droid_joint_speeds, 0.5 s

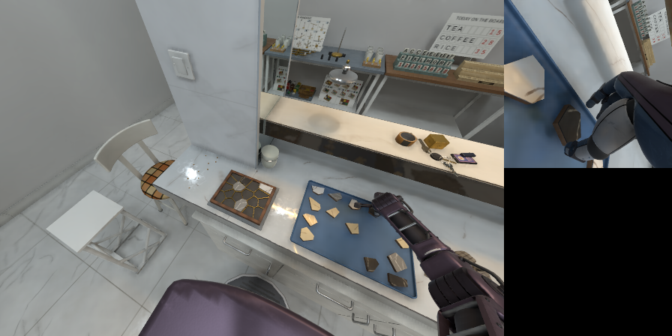R joints 48 36 -69 59 18 -48 44, 601 -321 38, 0 -37 -93, 100 -7 2, 34, tips 13 7 104, 12 71 106, 5 37 62, -8 34 55, -18 33 50. Torso joints 823. Base. Camera 120 28 688, 56 25 -79, 41 -91 0

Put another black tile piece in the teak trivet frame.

[-0.02, -0.12, 0.00, -0.24, -0.06, 0.10, 0.04, 0.66, 0.000, 0.010, 0.000, 0.000, -0.007, 0.000, 0.000, 0.000, 0.000, 0.000, 0.000, 0.000, 0.000, 0.000, 0.000, 0.000, 0.000, 0.000, 0.000]
